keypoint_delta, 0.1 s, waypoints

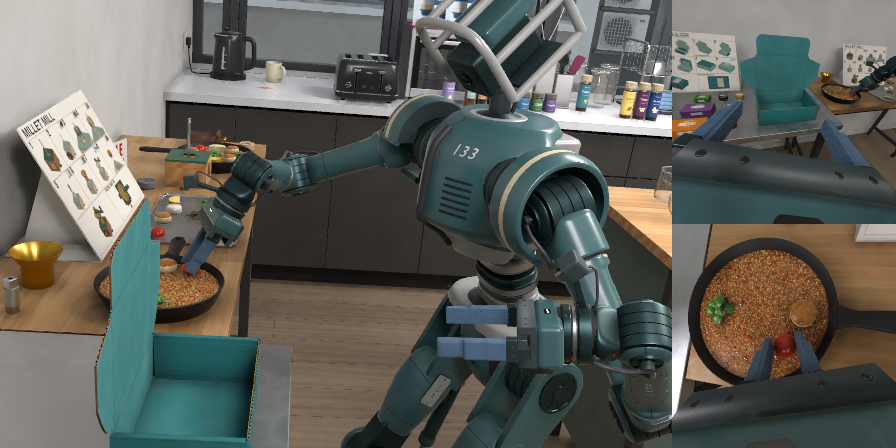R -228 567 1278, -50 85 -19, -35 1 94, 31. L 168 399 763, -96 17 21, 24 15 96, 110. Base. Camera 621, 3 34 94, 100 -8 0

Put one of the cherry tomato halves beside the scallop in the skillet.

R501508502498500503501500494 L500500500 B500500500
